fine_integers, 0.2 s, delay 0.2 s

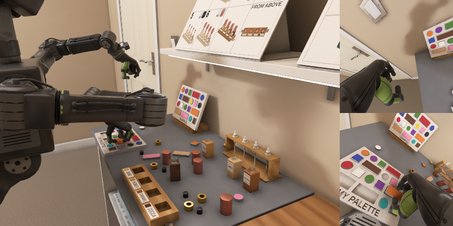R 324 71 20, -10 7 -99, 99 1 -10, 12, tips 18 28 107, 18 65 108, 6 45 62, -10 43 56, -22 42 51. L 480 378 211, 0 0 -100, -91 -42 0, 17, tips 17 -24 106, 17 -70 107, 6 -43 74, -10 -40 66, -21 -39 60. Base. Camera 126 -876 448, 38 87 -31, 91 -42 -4
32428,7088,1977,-21295,-21377,357,1201,1789,2805,10660,1781,6479,10753,611,4532,6246,-1000,4256,5595,-2176,4167,5105,48026,37840,21074,26481,-16878,53,1749,1705,-2418,10616,1702,-7005,10748,614,-4329,7442,-1019,-4047,6568,-2134,-3874,5997,0,0,0

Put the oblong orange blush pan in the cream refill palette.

32382,7175,1683,-21221,-21148,222,0,1807,3319,10402,1849,5887,10467,613,4534,6238,-1047,4209,5635,-2109,4083,5183,48021,37823,21089,26491,-16886,55,1765,1741,-2400,10661,1704,-7010,10744,612,-4376,7390,-1041,-4049,6587,-2105,-3879,6007,-11,1,1
